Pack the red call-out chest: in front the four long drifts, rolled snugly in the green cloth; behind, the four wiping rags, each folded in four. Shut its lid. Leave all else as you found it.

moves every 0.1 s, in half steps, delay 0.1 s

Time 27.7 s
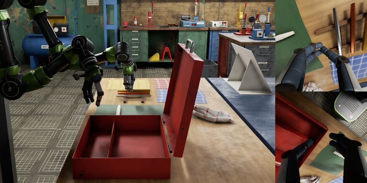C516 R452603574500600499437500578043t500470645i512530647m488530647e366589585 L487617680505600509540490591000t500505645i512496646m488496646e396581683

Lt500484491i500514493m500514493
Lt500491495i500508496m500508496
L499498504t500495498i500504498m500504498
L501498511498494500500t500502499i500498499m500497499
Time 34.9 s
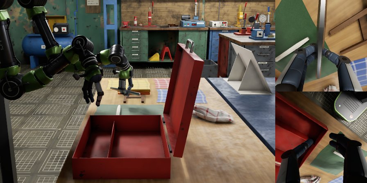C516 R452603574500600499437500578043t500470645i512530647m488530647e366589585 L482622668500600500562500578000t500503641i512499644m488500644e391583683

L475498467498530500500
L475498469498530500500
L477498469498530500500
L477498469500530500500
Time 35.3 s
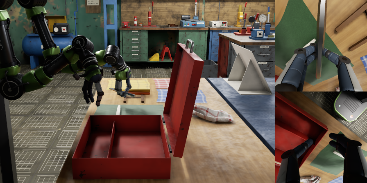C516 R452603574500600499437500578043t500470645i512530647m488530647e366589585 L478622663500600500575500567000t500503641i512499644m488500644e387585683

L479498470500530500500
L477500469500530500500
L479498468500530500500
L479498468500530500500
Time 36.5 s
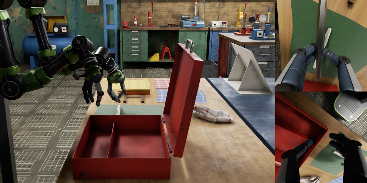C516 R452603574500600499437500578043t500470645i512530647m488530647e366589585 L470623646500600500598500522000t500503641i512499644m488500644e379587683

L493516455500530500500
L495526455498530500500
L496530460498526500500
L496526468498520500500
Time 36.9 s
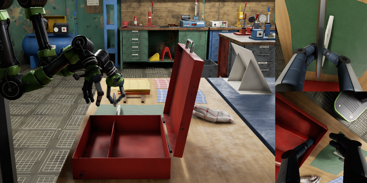C516 R452603574500600499437500578043t500470645i512530647m488530647e366589585 L469626639500600500600500505000t500503641i512500644m488500644e379587682

L497516481
hold
hold
hold
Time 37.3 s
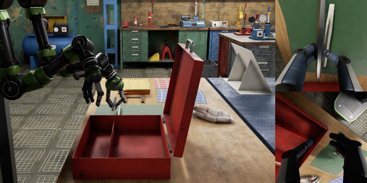C516 R452603574500600499437500578043t500470645i512530647m488530647e366589585 L469629636500600500600500498000t500503641i512500644m488500644e379587681

Lt500486493i500512494m500512494
L498500501t500497500i500501499m500501499
L498504501t500508504i500493502m500492502
Lt500517503i500484502m500484502
Lt500515503m500485502
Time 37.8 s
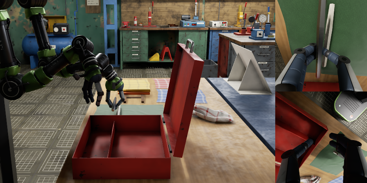C516 R452603574500600499437500578043t500470645i512530647m488530647e366589585 L469630636500600499600500498000t500504642i512497645m488497645e379587682

Lt500511502i500488501m500488501
Lt500505501i500493501m500493500
Lt500501501i500497501m500498500
Lt500499500i500500501
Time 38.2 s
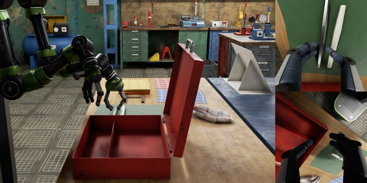C516 R452603574500600499437500578043t500470645i512530647m488530647e366589585 L469630636500600499600500498021t500520646i512482646m488482647e379587682

Li500501500m500501500
Lm500501500
hold
hold
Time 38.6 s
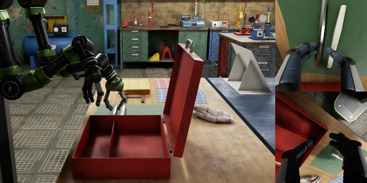C516 R452603574500600499437500578043t500470645i512530647m488530647e366589585 L469630636500600499600500499020t500519646i512482647m488482647e379587682

L498480508t500504500i500496500m500496500
L500462516
L501450535500488498500m500497500
L503452552502476500500
L507458568502466500500
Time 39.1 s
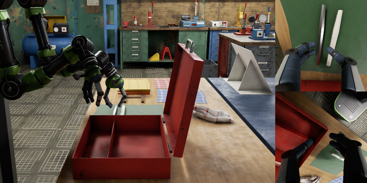C516 R452603574500600499437500578043t500470645i512530647m488530647e366589585 L469626638500600499600500500027t500523646i512478647m488478647e379587682

L511464577500460500500
L512472582500458500500
L512480583500456500500
L513488580500456500500
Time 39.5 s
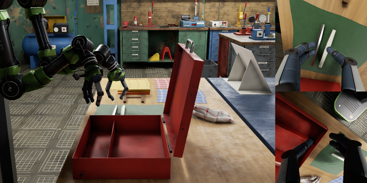C516 R452603574500600499437500578043t500470645i512530647m488530647e366589585 L471620650500600500598500520028t500523646i512478647m488478647e379587684

L514494574502456500500
L516496568502456500500
L517498562502456500500
L518498558500456500500
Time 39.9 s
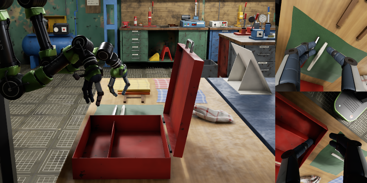C516 R452603574500600499437500578043t500470645i512530647m488530647e366589585 L473618662500600500590500543028t500523646i512478647m488478647e381587685

L521498555500456498500
L522498551500456498500
L522498551502456500500
L524498550502456500500
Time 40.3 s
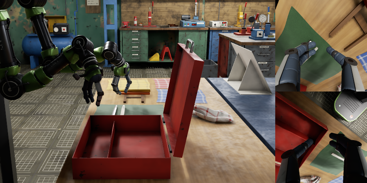C516 R452603574500600499437500578043t500470645i512530647m488530647e366589585 L477618671500600500577500564028t500523646i512478647m488478647e384586686

L524498550500456500500
L526500552500456500500
L526498552500458500500
L525498554500456500500
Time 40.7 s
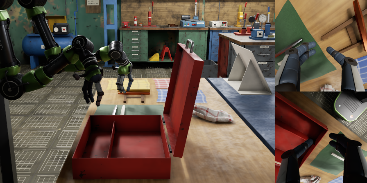C516 R452603574500600499437500578043t500470645i512530647m488530647e366589585 L481618679500600500559500581028t500523646i512478647m488478647e390584686

L527498556500456500500
L526498560500456500500
L525498564502456500500
L524500568502458500500
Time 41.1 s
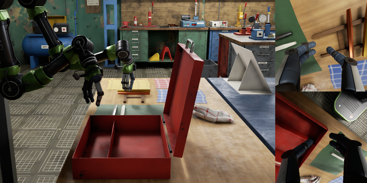C516 R452603574500600499437500578043t500470645i512530647m488530647e366589585 L486618688500600499537501593028t500523646i512478647m488478647e396581687

L522504574502458500500
L522516584500460498500
L520530590500464498500
L519536585500470498500
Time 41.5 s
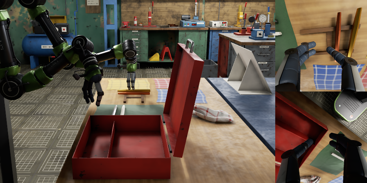C516 R452603574500600499437500578043t500470645i512530647m488530647e366589585 L490619699500600500514500599028t500523646i512478647m488478647e403578690

L515534570500478500500
L507522545500486500500
hold
hold
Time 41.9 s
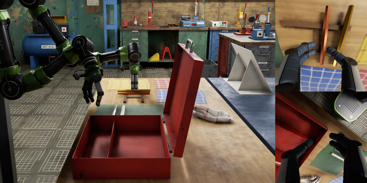C516 R452603574500600499437501578043t500470645i512530647m488530647e366589585 L493625712500600499500501600028t500523646i512478647m488478647e407576694

hold
hold
L498512500
L500526500
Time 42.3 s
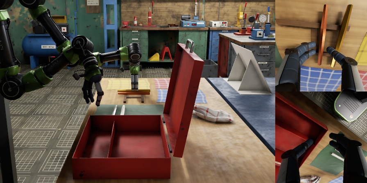C516 R452603574500600499437500578043t500470645i512530647m488530647e366589585 L493625712500600500499500600028t500523646i512478647m488478647e407576695

L498538500
L498538501
L498528501
hold
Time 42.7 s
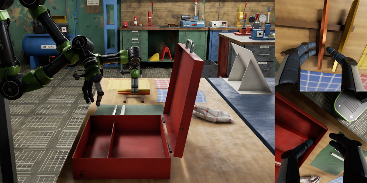C516 R452603574500600499437500578043t500470645i512530647m488530647e366589585 L493631713500600500499500600028t500523646i512478647m488478647e407576695

hold
L498500500
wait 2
Lt500491500i500509500m500509500
Lt500497499i500503499m500502499
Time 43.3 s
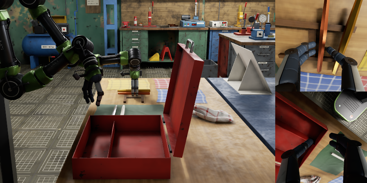C516 R452603574500600499437500578043t500470645i512530647m488530647e366589585 L493632713500600500499500600028t500523646i512478647m488478647e407576695

Lt500491497i500508498m500507498
Lt500495500i500506500m500505500
Lt500499501i500504501m500503501
Lt500501500i500499500m500499500
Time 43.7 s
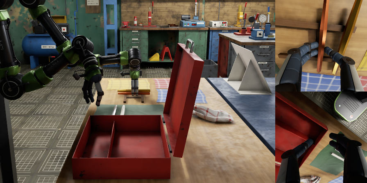C516 R452603574500600499437501578043t500470645i512530647m488530647e366589585 L493632713500600500499500600014t500516645i512485647m488485646e407576695

Lt500493496i500505497m500505497
Lt500485493i500511495m500510495
Lt500483492i500513494m500512495
Li500512495
Li500513495m500512496
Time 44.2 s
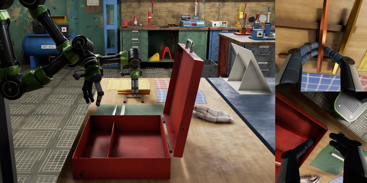C516 R452603574500600499437501578043t500470645i512530647m488530647e366589585 L493633713500600500499500600012t500515644i512486646m488486645e407576695

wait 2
L499478498
L497460495
L498446485500508500500
L493446471500518500500
L488454449500530500500
